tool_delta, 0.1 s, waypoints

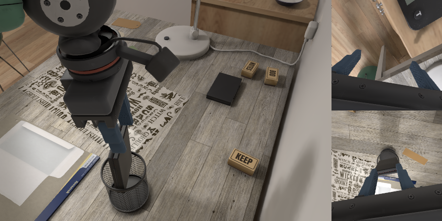R -69 303 243, 10 99 -2, -10 -1 -99, 42. L 63 373 1105, 0 100 0, 31 0 -95, 110. Camera 510, -1 73 69, 100 1 0

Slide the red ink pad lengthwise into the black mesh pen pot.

R498499514500500500499 L500500500500500500500
